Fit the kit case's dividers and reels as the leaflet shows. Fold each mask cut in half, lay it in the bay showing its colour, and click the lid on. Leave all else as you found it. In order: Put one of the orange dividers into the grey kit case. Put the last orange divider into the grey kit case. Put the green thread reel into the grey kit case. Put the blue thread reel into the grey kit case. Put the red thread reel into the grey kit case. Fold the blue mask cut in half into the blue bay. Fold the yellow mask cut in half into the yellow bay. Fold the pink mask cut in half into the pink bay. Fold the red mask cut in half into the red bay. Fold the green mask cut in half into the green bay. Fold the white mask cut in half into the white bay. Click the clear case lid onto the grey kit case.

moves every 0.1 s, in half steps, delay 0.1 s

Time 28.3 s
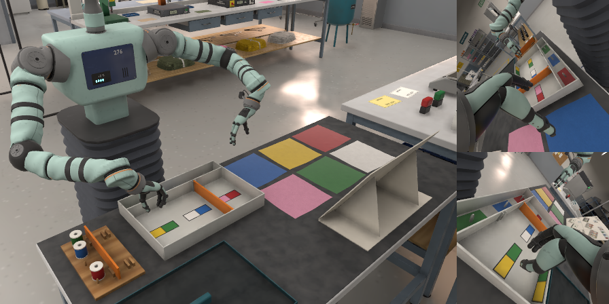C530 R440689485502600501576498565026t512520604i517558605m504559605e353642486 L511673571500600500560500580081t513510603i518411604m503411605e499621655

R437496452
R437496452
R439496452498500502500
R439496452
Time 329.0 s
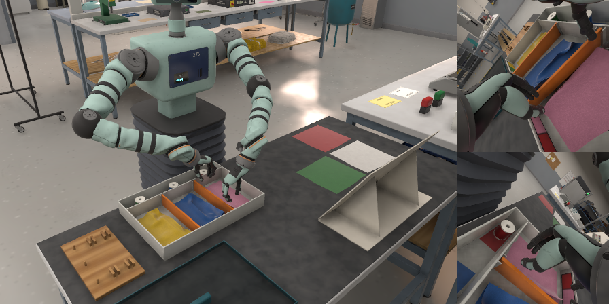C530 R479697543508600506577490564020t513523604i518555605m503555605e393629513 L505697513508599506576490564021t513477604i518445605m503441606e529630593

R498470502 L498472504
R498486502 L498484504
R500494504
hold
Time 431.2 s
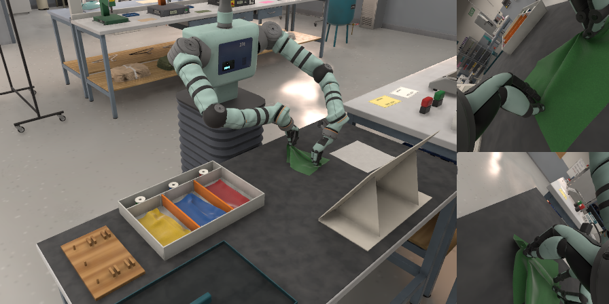C530 R568704615501600500578499563000t512541604i519538604m504545607e488647564 L593713591500600500571500570007t515473605i517453606m503455605e608644673

hold
hold
Lt500495500i500506497m501505496
hold
Li500507497
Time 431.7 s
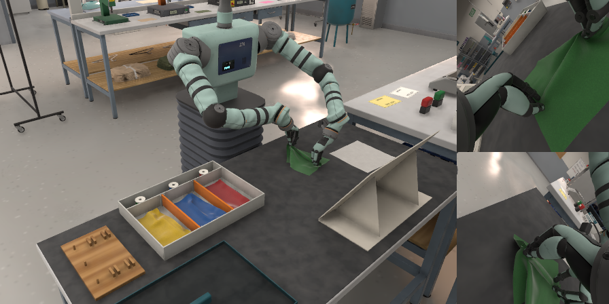C530 R568704615501600500578499563000t512541604i519538604m504545607e488647564 L593713591500600500571500570006t515472605i518453606m503455604e608644674

Lt500494499i500504498
Lt499493499
Lt498491498
Lt498490498
Lt497489497
Lt497488496
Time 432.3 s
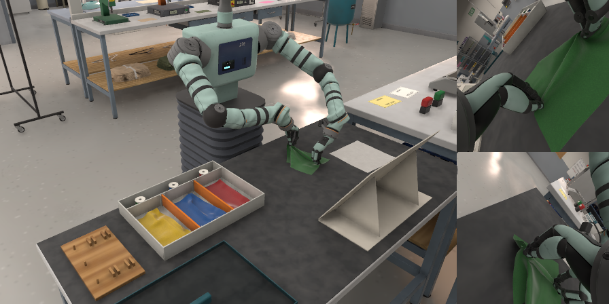C530 R568704615501600500578499563000t512541604i519538604m504545607e488647564 L593713592500600500571500570000t515468606i518458603m504459601e608644674

L496506500t496489494
Lt495492495
Lt495493495
Lt495492494
Lt498497499i500494502m499496504
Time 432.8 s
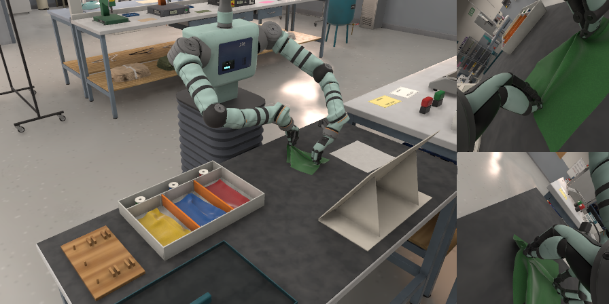C530 R568704615501600500578499563000t512541604i519538604m504545607e488647564 L593713592500600500571500570000t513468604i518458603m504459601e608644674

Lt500503501m499498504
Lt501504502
Li500496501m500503501
Lm500504501
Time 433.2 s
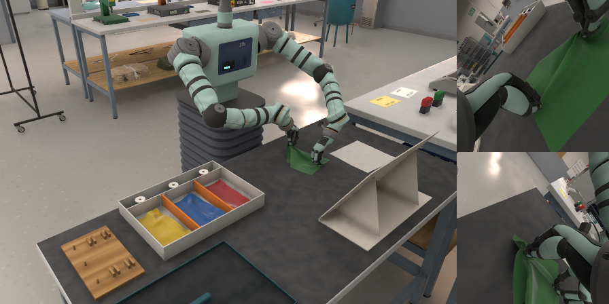C530 R568704615501600500578499563000t512541604i519538604m504545607e488647564 L593713592500600500571500570000t512468603i518454604m503457604e608644674

hold
Lt500498500i500501500m500500499
L500504504502500500500t501489497i499506498m500502498
Lt502483493i499511496m500504497
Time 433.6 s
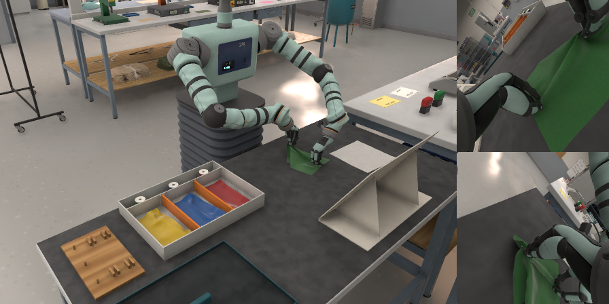C530 R568704615501600500578499563000t512541604i519538604m504545607e488647564 L593713591500600500571500570002t512470604i518451605m503460605e608644674

Lt502482493i499511496
hold
hold
Lm501505498
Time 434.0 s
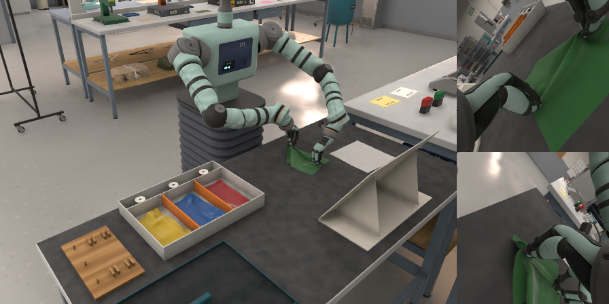C530 R568704615501600500578499563000t512541604i519538604m504545607e488647564 L593713592500600500571500570000t513467604i517456604m502460604e608644674

Lt502483493
hold
Lm501505497
Li500508496
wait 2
L496500500
L496496500
L496490500i499508497
L496482500
L494476500
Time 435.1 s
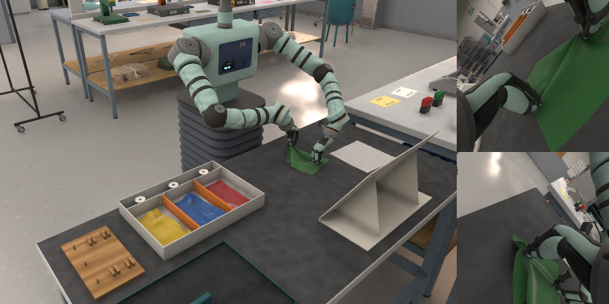C530 R568704615501600500578499563000t512541604i519538604m504545607e488647564 L593713592500600501571500570000t513466604i517456603m502460604e608644674

L494474500m502505498
L496476500
L496480500
L498484500
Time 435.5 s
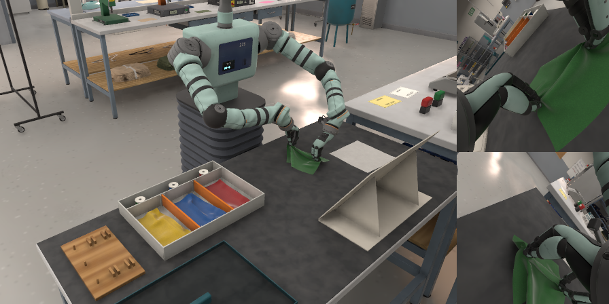C530 R568704615501600500578499563000t512541604i519538604m504545607e488647564 L592708591500600501571500570000t513466604i517456604m503460605e610641675

L498488500m500506497
hold
hold
hold
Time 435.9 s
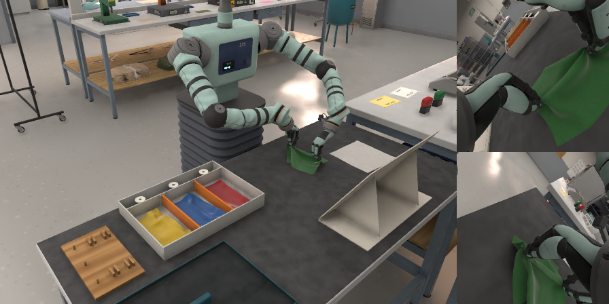C530 R568704615501600500578499563000t512541604i519538604m504545607e488647564 L592706591500600501571500570000t513466604i517456604m503460605e611640675

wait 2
R498488500 L496486500500502500500
R498480500 L496478498
R500478500 L498476496500504500500
R500478502 L498474496
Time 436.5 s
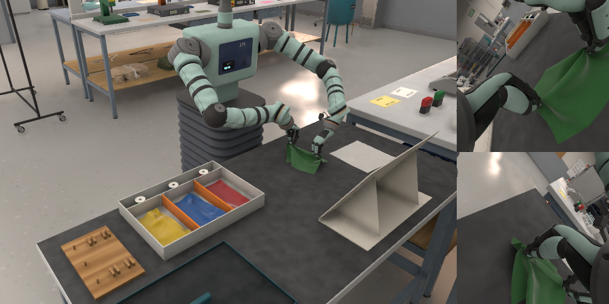C530 R568702615501600500578499563000t512541604i519538604m504545607e488646564 L592704591500600501572500570000t513466604i517456604m503460605e611639675

R498478502 L496474496498502500500
R498480500 L496476498500504500500
R500480500500498502500 L496476498500504500500
R500478500 L496476496
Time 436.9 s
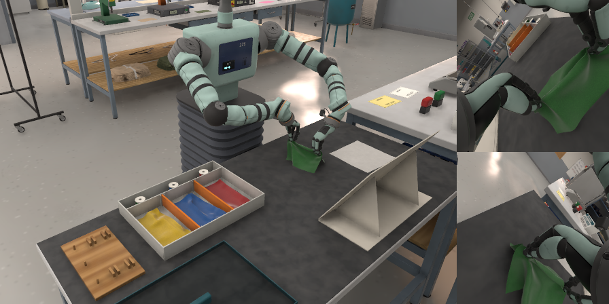C530 R568698615501600500578499563000t512541604i519538604m504545607e489643562 L592699590500600500574500567000t513466604i517456604m503460605e612637674

R498478500 L498476496500502500500
R496478498 L496476498500504500500
R496478496 L494474496
R496476496 L494474494500502500500
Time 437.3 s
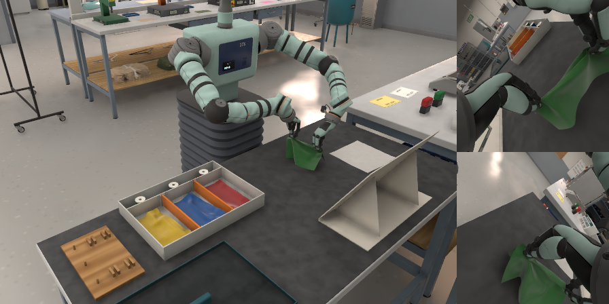C530 R568694615500600500577500564000t512541604i519538604m504545607e489641561 L592694589500600500575500566000t513466604i517456604m503460605e613635674

R494476496 L492474492
R492476494 L492476492
R492476494 L492476492
R494476494 L492474492500502498500
